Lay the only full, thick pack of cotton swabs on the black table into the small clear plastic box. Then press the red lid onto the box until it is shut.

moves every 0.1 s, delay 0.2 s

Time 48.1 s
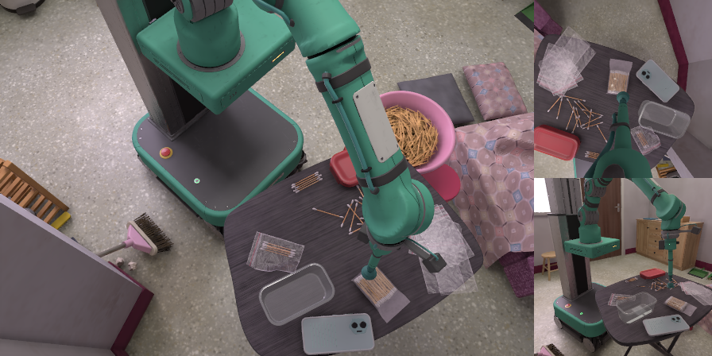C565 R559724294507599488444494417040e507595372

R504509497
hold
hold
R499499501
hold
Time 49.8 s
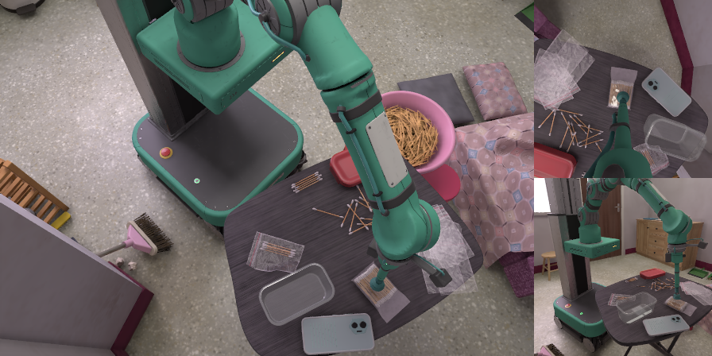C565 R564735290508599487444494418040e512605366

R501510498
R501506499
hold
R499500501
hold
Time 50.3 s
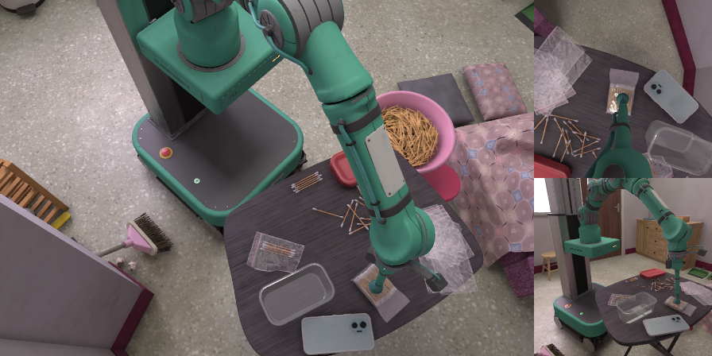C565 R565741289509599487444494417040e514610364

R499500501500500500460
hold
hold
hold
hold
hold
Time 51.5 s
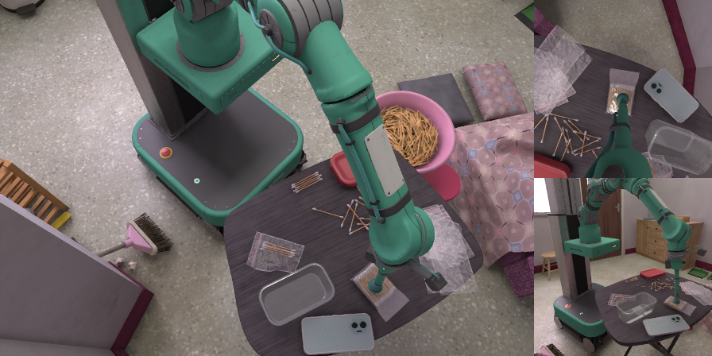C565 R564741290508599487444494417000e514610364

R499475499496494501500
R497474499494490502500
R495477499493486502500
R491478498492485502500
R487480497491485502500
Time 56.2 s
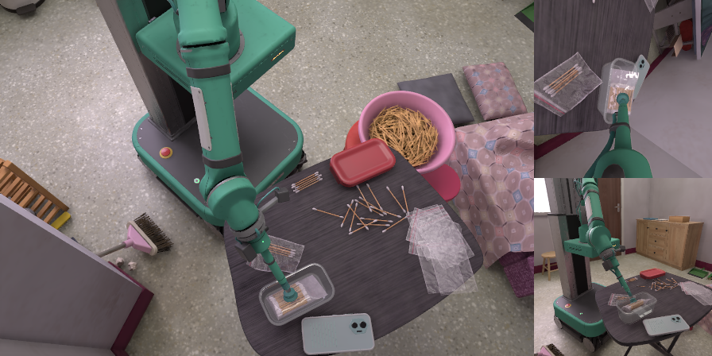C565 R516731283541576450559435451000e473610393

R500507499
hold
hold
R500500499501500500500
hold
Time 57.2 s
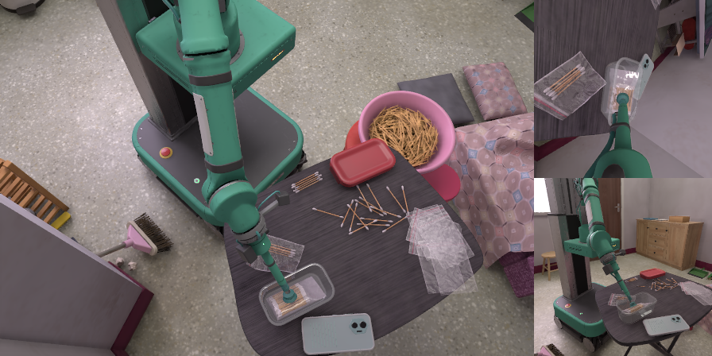C565 R516735283541576450559436450000e473613392

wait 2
R500499500
hold
R500498500
R498493503
R497486506
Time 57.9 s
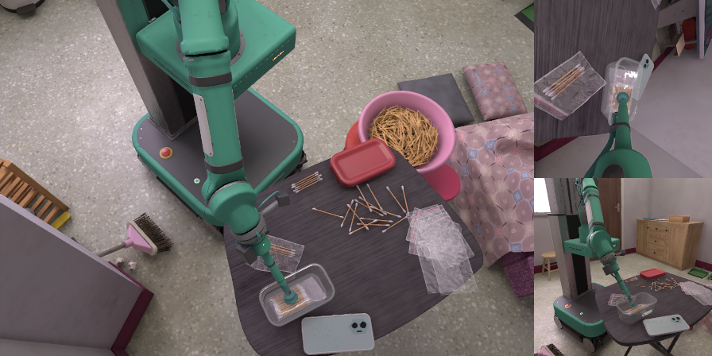C565 R516735283541576450559436451040e473613392

R498475507
R502467507
R510471519502500501500
R519481535504500503500
R524491543505500504500
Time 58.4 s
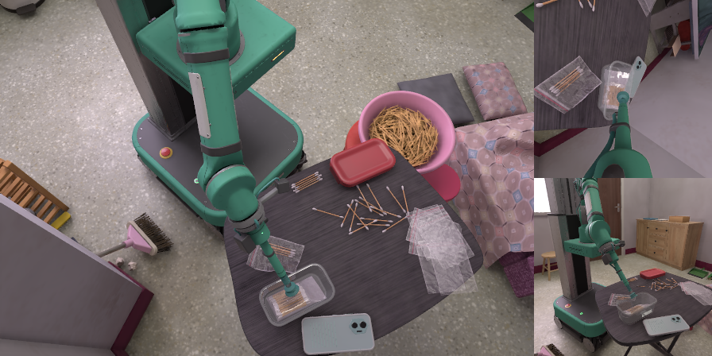C565 R516724287541576450559436451040e472605397

R525498545506500505500
R523501542506500506500
R521501539506500506500
R518502533506500504500
R514501525505500503500
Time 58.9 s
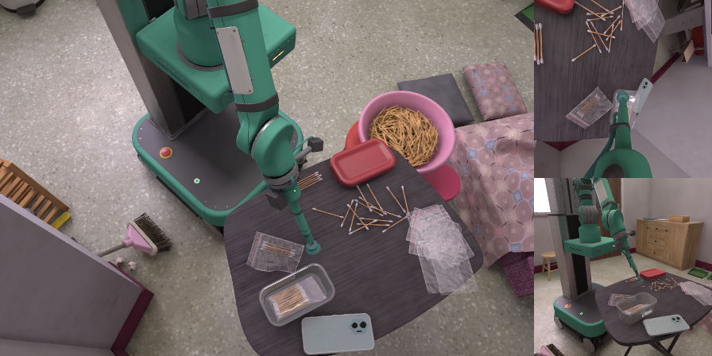C565 R528721309533584456564446445040e477589405

R511500520504500503500e510487497
R510500519504500503500
R510500519504500502500
R509500516503500502500
R506499511502500502500
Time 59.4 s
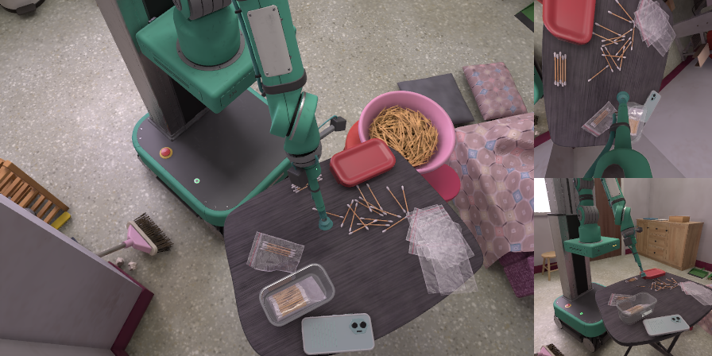C565 R536721323527589463567455441040e484578402

R505500508502500501500
R505499507
R504498507501500501500
R504499507
R505500508502500501500
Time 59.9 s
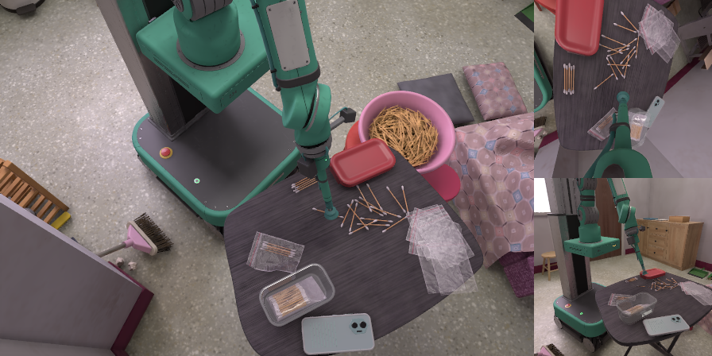C565 R539722328525590466568458439040e489572399

R505499508502501501500e506497500
R504499508
R505499509501500502500
R505499508501500502500
R504500507501501502500
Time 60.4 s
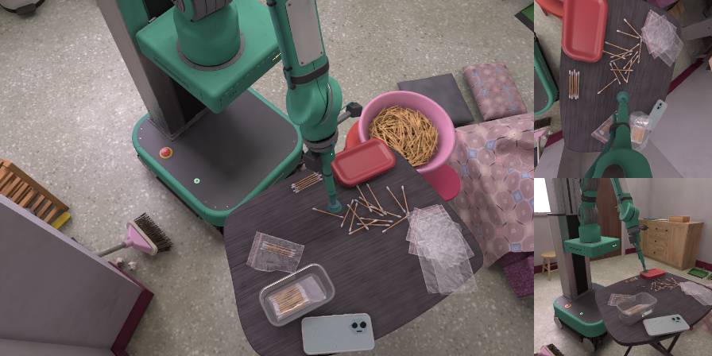C565 R541722332524592468568461438040e493569397

R509500517502501503500e506501509
R518500533505500505500e511500514
R524501543507500506500e514499515
R526501547507501506500
R525502547507501506500
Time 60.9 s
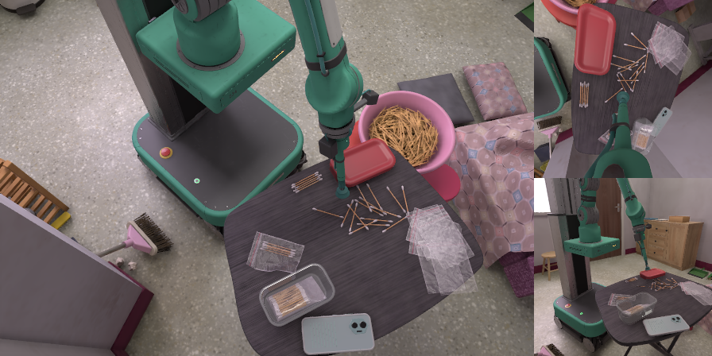C565 R547722343517595473570469436040e496570402

R525503547508500506500
R524508544507500505500
R523516537505500504500
R516521526503500502500
R509521512502500500500
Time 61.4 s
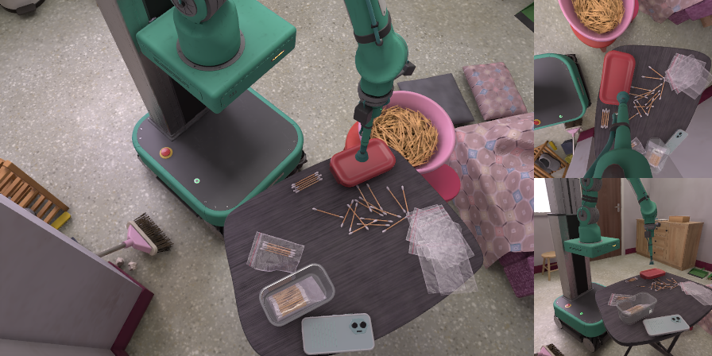C565 R561725368506598484572485432040e506571409

R503515503
R500507500
hold
hold
hold
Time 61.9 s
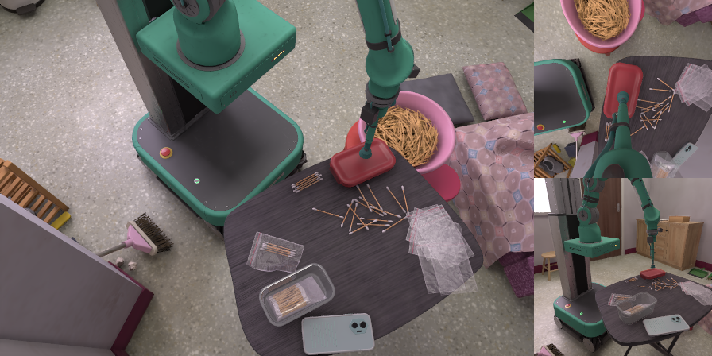C565 R565733373505599486572487432040e515577408

hold
hold
R499497500
hold
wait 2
R500508499
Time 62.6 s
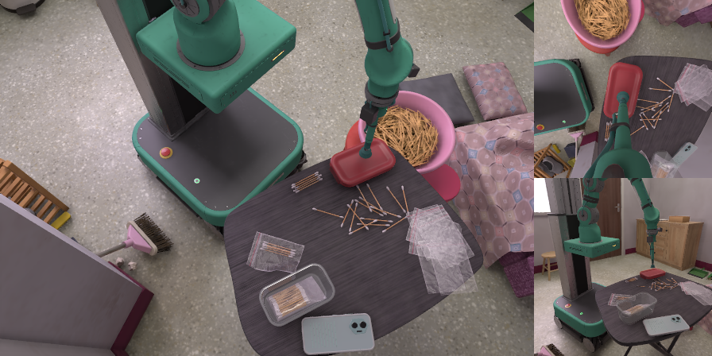C565 R565733373505599486572487432040e514576409

R500516498
R500518497
R501515497
R500513498
R500511498
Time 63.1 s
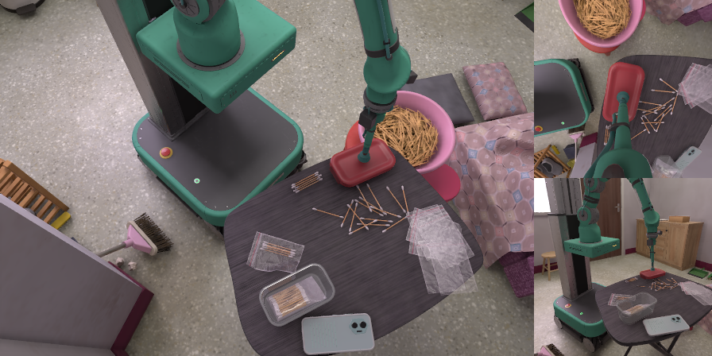C565 R565738372505599486572487432040e518580406

R500507499
hold
hold
hold
R499500501500500500460
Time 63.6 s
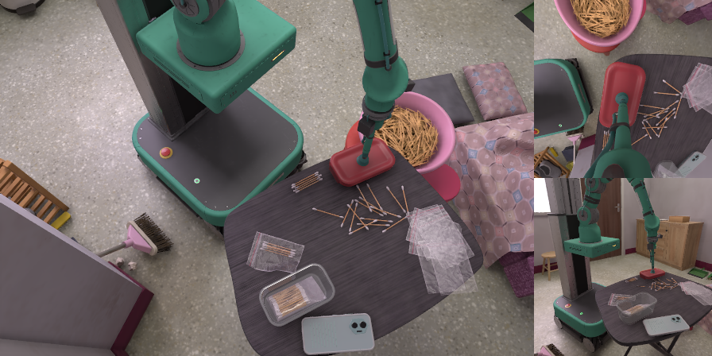C565 R565743371505599486572487432040e520583404

hold
hold
hold
hold
hold
R500499499
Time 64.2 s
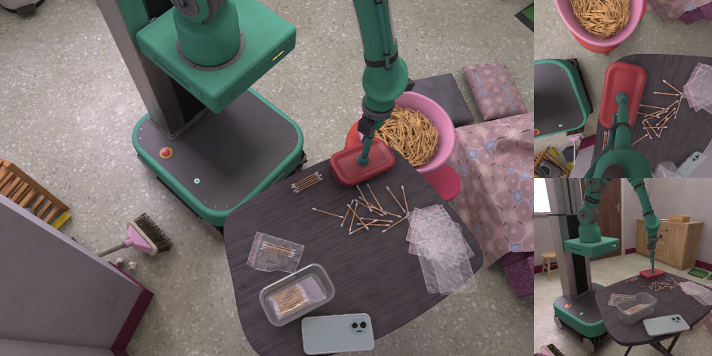C565 R565743371505599486572487432000e520583404

hold
R501494499
R500486500
R499473498
R497461493
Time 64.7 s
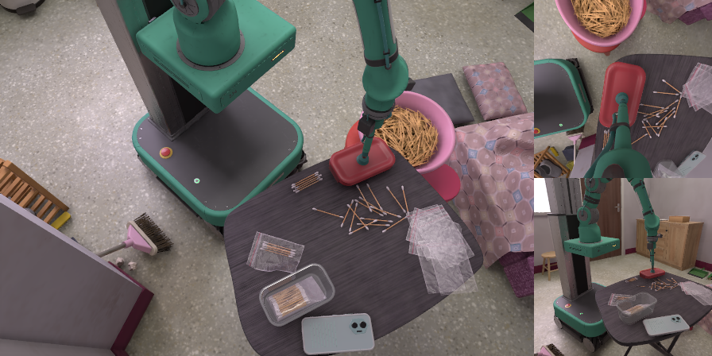C565 R565741371505599486572487432000e520583405

R492457484
R485463472500500499500
R479474461
R476486454499500498500
R475495452498500498500
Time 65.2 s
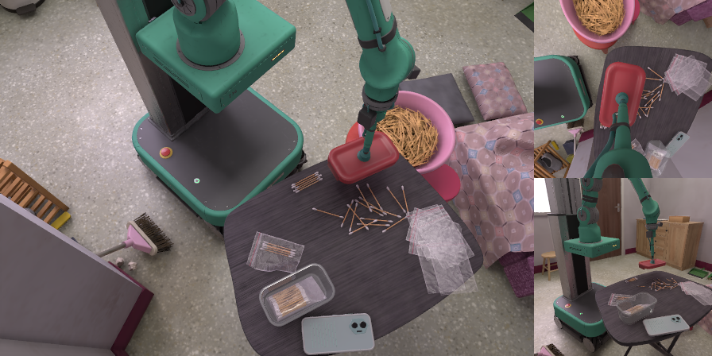C565 R560722362506599487572486432000e507572407

R474499451498500497500
R474500451498500497500
R474500451497500497500
R474500451497500498500
R474500451498499498500
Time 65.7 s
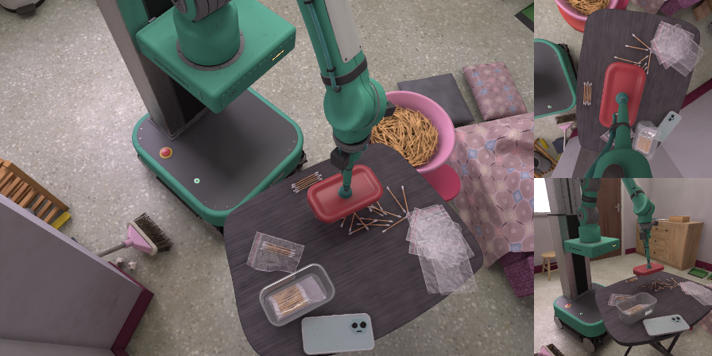C565 R546720336512598486571482432000e498572397

R474500451498499497500
R474500452498500497500
R474500451498500497500
R474500451498500497500
R475501453
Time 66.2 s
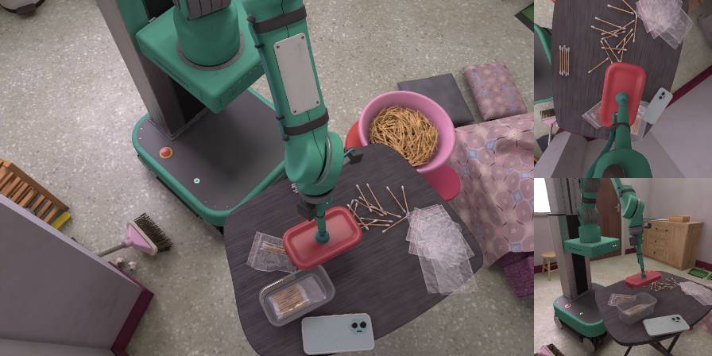C565 R531720310517597484571477433000e491576384

R476502455498500498500
R480505462
R486507473
R493507485
R497504493
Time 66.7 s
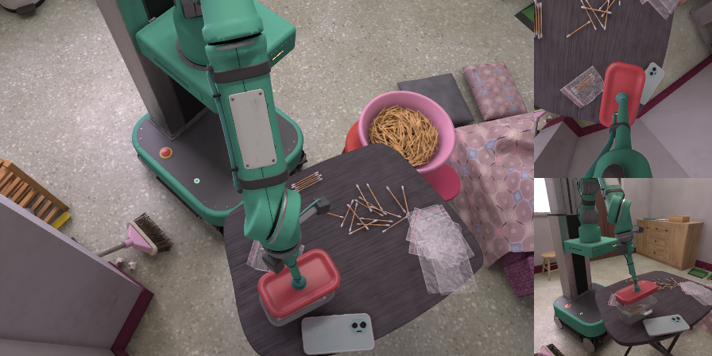C565 R518722287520596483570473434000e484584371

hold
hold
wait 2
R501500500
R502500500
hold
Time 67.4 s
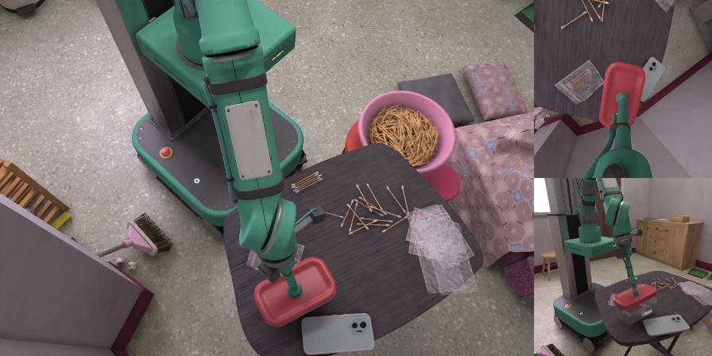C565 R517723284520596482570473434000e484586368

R501501499
hold
hold
R500505499
R501510499500501500500
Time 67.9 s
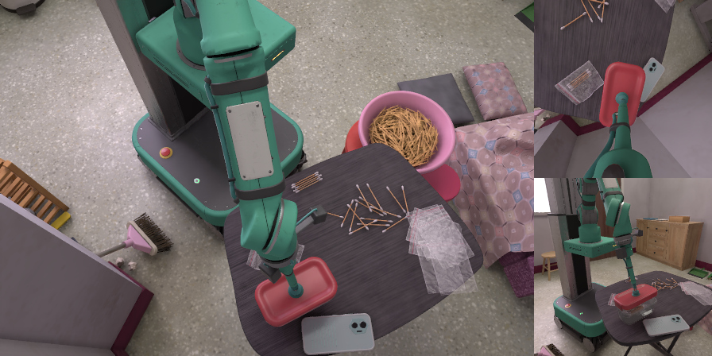C565 R518723285520596482570473434000e484586368

R501512499
R501509500
R503506501
R505503502
R504502502499500503500
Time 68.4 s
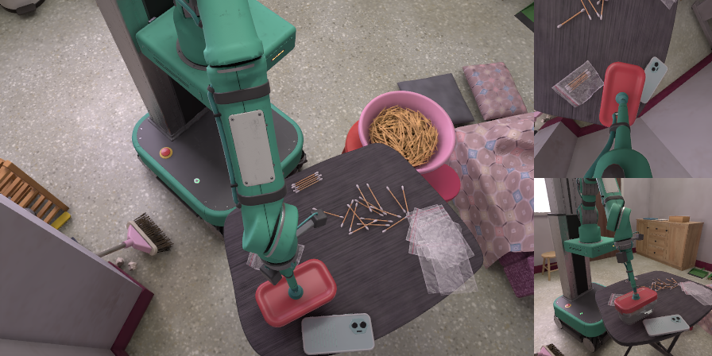C565 R518728284520596482569473433000e485589366

R502503500497500505500
R503502496498500504500
R504501494
R503501494502500501500
R501502497504500502500
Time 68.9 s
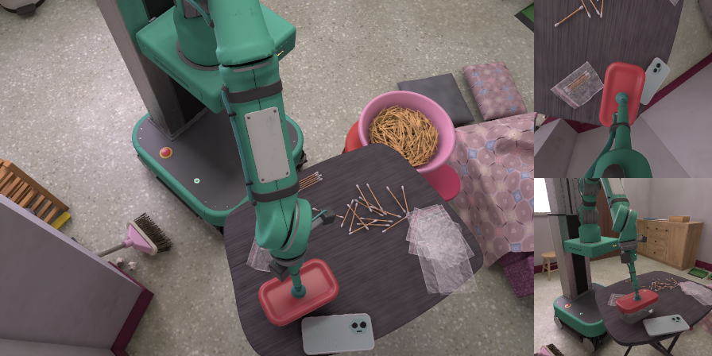C565 R519729285514597480571476434000e488589367

R501504498506500503500
R501504499506500503500
hold
R500501499
hold
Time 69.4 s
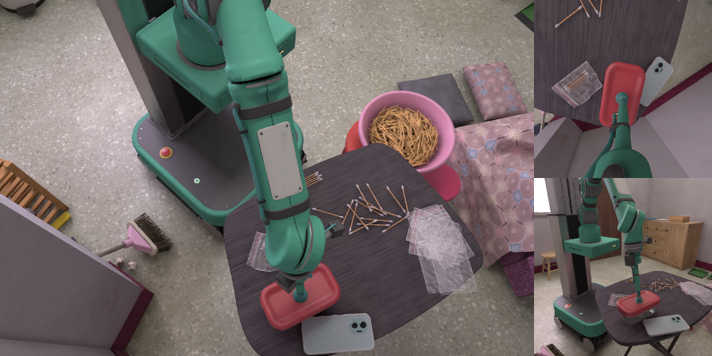C565 R520731283510599488572485432000e490593362

hold
R501504499
R501508499
R501512500
R500517500
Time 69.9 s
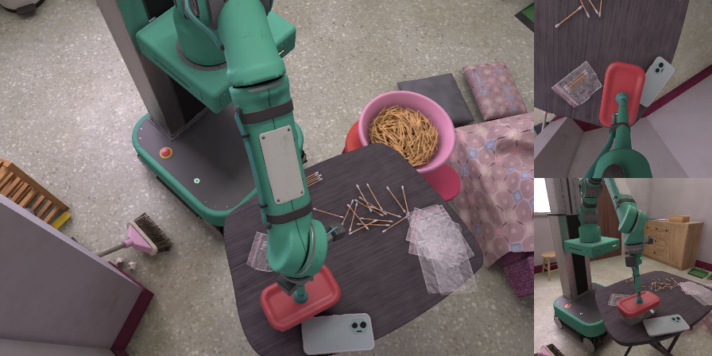C565 R520731283510599489572485432000e490594362

R500520501
R500523502
R500523502
R499520503
R499512503
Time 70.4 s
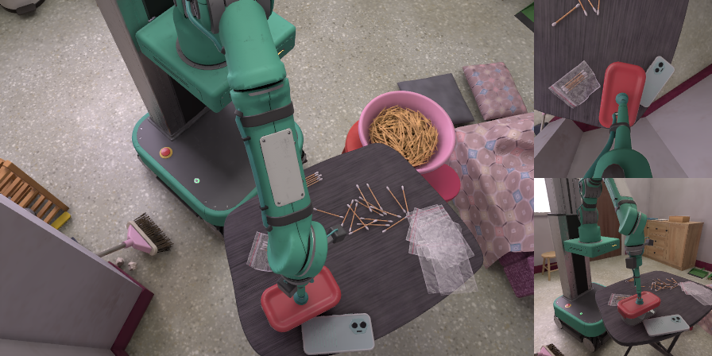C565 R521733282510599488572485432000e490595361

R499504503
R499497503
R499492502
R500491499
hold
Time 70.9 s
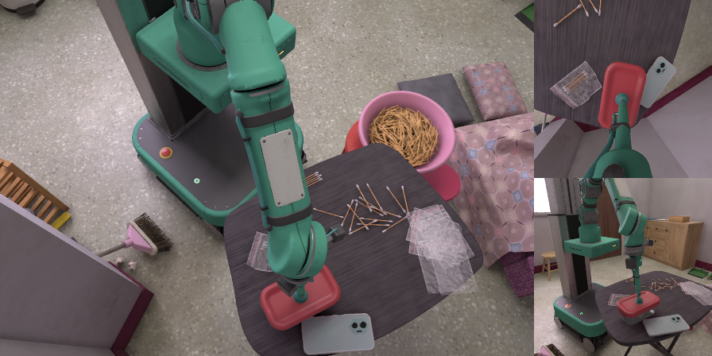C565 R520732283510599489572485432000e490595361

hold
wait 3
R500502500
R500504500
R501505500
R501504499
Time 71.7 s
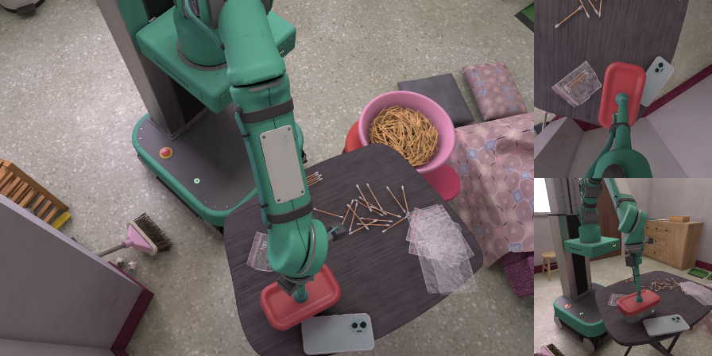C565 R520731283510599488572485432000e490594362

hold
hold
hold
hold
R500501500500500500530
hold
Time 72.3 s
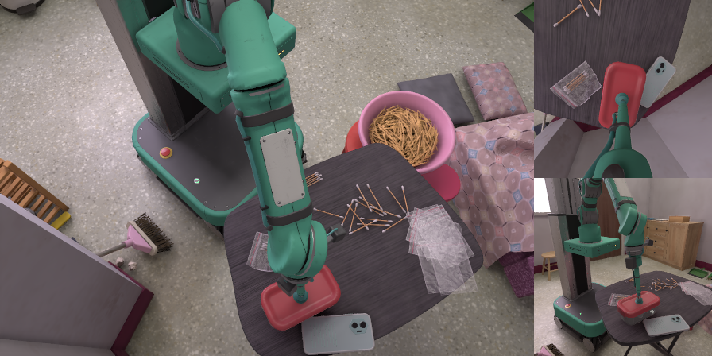C565 R521732283510599489572485432000e490595361

hold
hold
R500501500
hold
hold
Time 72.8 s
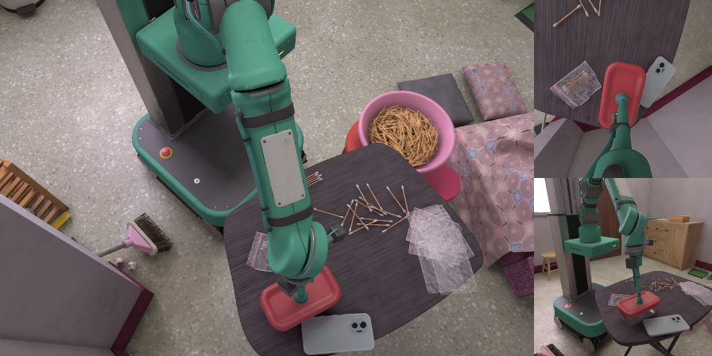C565 R521732283510599489572485432040e490595361

hold
R499498501
R499492502
R498485503
R497477503
R497470503
R497467504
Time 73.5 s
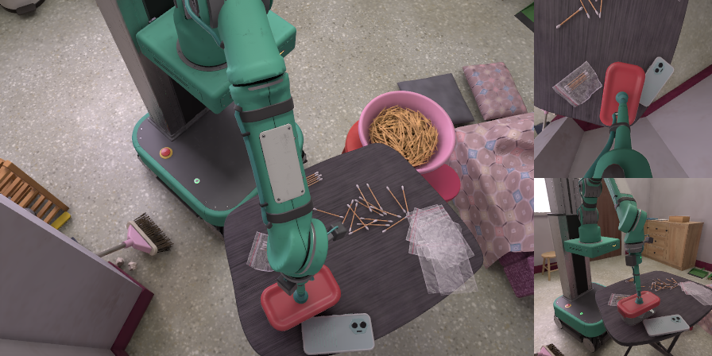C565 R520729283510599489572485432040e490593363

R497470504
R498477503
R499487502
R499495501
hold
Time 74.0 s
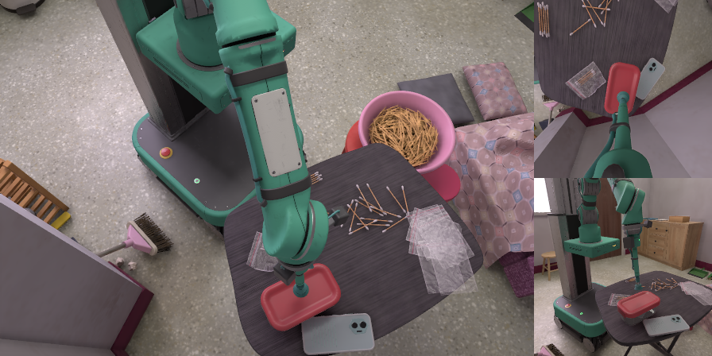C565 R519714285510599488572485432040e487585370

hold
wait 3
R499498501
hold
hold
hold
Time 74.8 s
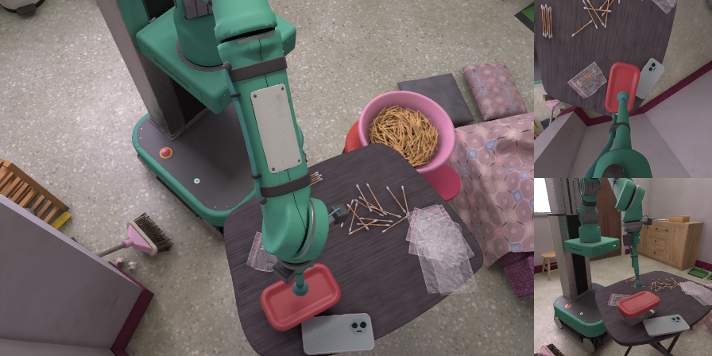C565 R519713285510599489572485432040e487584370

hold
hold
hold
hold
hold
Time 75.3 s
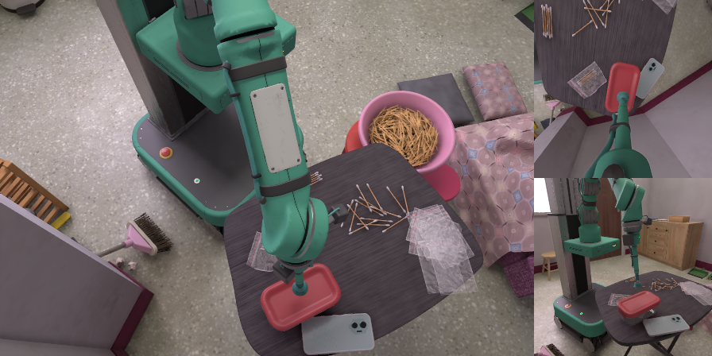C565 R518713285510599489572485432040e487584370

hold
hold
hold
hold
hold
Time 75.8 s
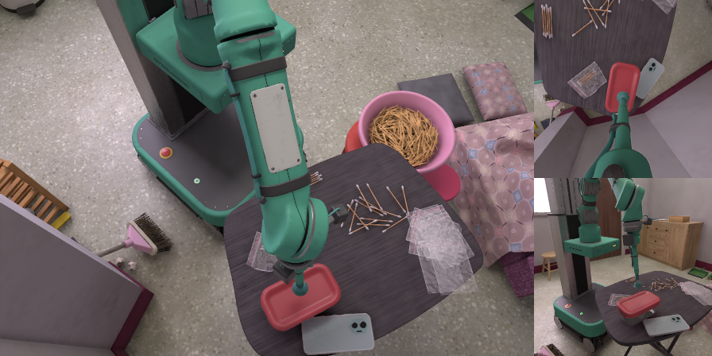C565 R518713285510599489572485432040e487584370

done
